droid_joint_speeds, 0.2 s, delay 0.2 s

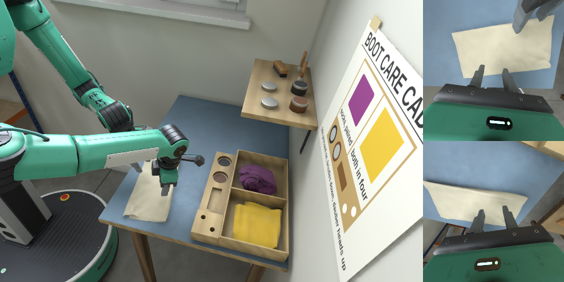R joints 72 2 -102 54 -90 76 24, 632 24 71, -17 -1 -98, 47 -88 -8, 42. L joints 15 11 -37 105 6 -98 29, 527 92 73, 31 4 -95, -16 -98 -9, 42. Torso joints 780. Base. Camera 860 -444 731, -13 74 -66, 97 24 7

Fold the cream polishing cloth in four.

[-0.07, -0.29, -0.01, -0.46, 0.04, 0.09, 0.37, 0.62, 0.07, -0.23, 0.06, -0.30, -0.05, -0.07, 0.43, 0.62, -0.002, 0.000, 0.000, 0.00]
